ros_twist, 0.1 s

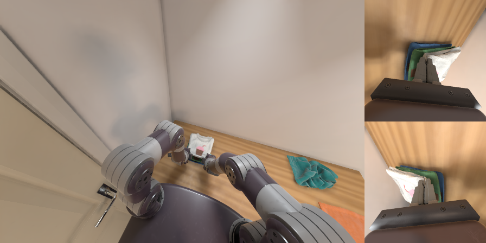R 419 -9 870, 57 15 -81, -82 -1 -58, 6. L 414 127 871, 59 -8 -80, 81 8 59, 6. Base. Head 20 48. Camera 16 27 1664, 63 23 -74, 34 -94 0

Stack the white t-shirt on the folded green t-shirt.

right_twist: {linear: {x: -0.025, y: -0.001, z: -0.001}, angular: {x: 0.00, y: 0.00, z: 0.00}}
right_gripper: {position: 0.005}
left_twist: {linear: {x: -0.027, y: 0.005, z: -0.005}, angular: {x: 0.00, y: 0.00, z: 0.00}}
left_gripper: {position: 0.006}
cmd_vel: {linear: {x: 0.000, y: 0.000}, angular: {z: 0.00}}
head: {pan: 0.00, tilt: 0.00}
